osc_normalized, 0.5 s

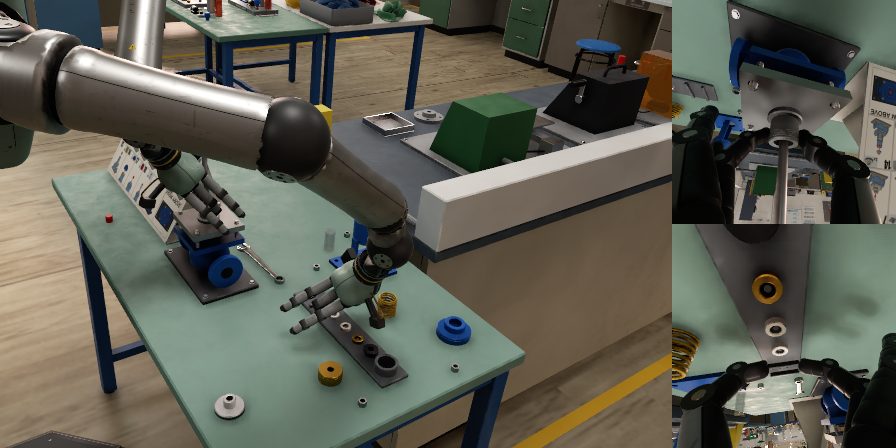R 571 -273 34, -6 50 -87, -100 1 8, 30, tips 0 -25 129, 23 102 129, 0 23 131, -23 103 129. L 433 -3 159, 53 9 -84, -19 98 -2, 25, tips 0 22 144, 23 -80 145, 0 -21 146, -23 -80 145. Base. Camera -8 -1040 778, 51 70 -50, 83 -56 7

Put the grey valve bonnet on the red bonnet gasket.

[0.000, 0.000, 0.000, 0.000, 0.000, 0.000, 0.53, 0.000, 0.000, 0.000, 0.000, 0.000, 0.000, 0.000, 0.000, 0.000, 0.000, 0.000, 0.000, 0.002, -0.001, -0.072, 0.000, 0.000, 0.000, 0.83, 0.000, 0.000, 0.000, 0.000, 0.000, 0.000, 0.000, 0.000, 0.000, 0.000, 0.000, 0.000, 0.000, 0.000, 0.000]
